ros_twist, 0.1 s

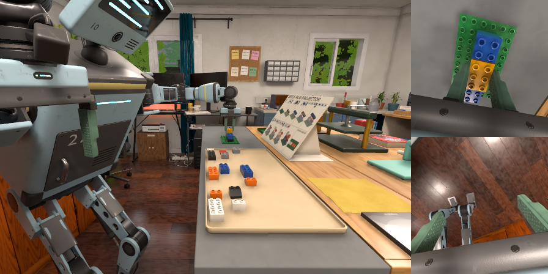R 403 -299 1002, -1 0 -100, 0 -100 0, 110. L 355 655 867, -1 -1 -100, 91 41 -1, 30. Base. Camera 689 -438 1097, -39 89 -24, 91 41 1

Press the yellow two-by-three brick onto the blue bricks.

right_twist: {linear: {x: 0.000, y: 0.000, z: 0.000}, angular: {x: 0.00, y: 0.00, z: 0.00}}
right_gripper: {position: 0.110}
left_twist: {linear: {x: -0.008, y: 0.004, z: -0.036}, angular: {x: 0.00, y: 0.00, z: 0.00}}
left_gripper: {position: 0.001}
cmd_vel: {linear: {x: 0.000, y: 0.000}, angular: {z: 0.00}}
